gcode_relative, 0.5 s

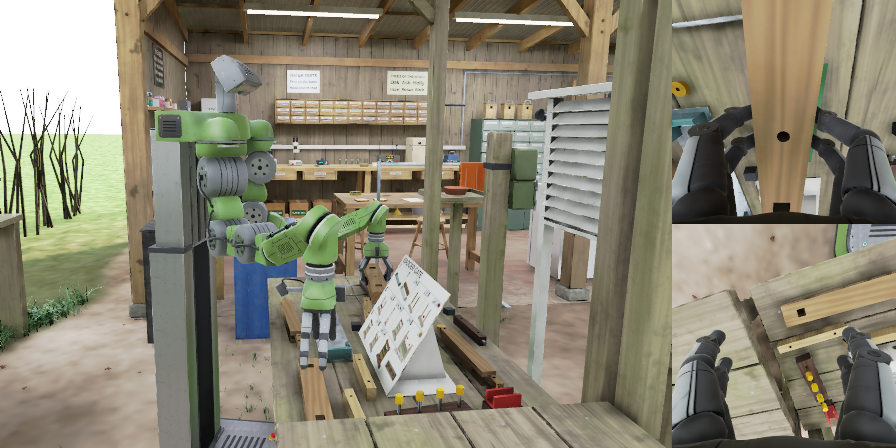R 415 -583 914, 0 0 -100, 0 100 0, 126, tips 18 -74 147, 18 74 147, -18 74 147, -18 -74 147. L 488 298 808, 1 -1 -100, 99 15 1, 50, tips 18 32 146, 18 -34 146, -18 -34 146, -18 33 145. Base. Camera 577 -1621 1364, -12 98 -18, 99 13 1

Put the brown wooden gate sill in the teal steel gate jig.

T1 G91 G1 X0.0 Y-0.3 Z-0.2
T2 G91 G1 X-71.7 Y-85.2 Z6.5 A-0.6 B-0.1 C0.9 S35.5
